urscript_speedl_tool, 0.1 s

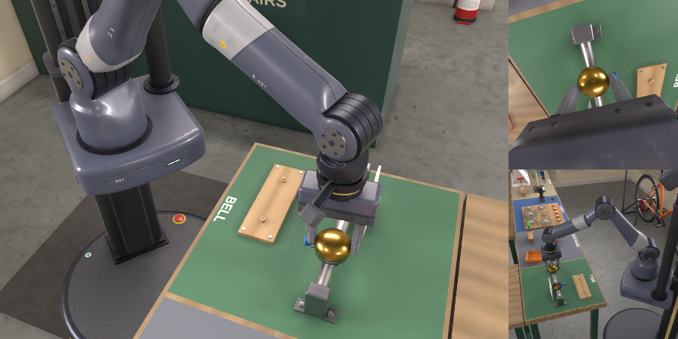R 110 597 477, 1 100 0, -95 1 30, 58. Base. Camera 1537, -2 68 73, 100 3 0

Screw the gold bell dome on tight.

speedl(in_tool([0.000, 0.000, 0.000, 0.01, 0.01, 1.88]), a=5)
rq_move(131)
set_base([0.000, 0.000, 0.00])
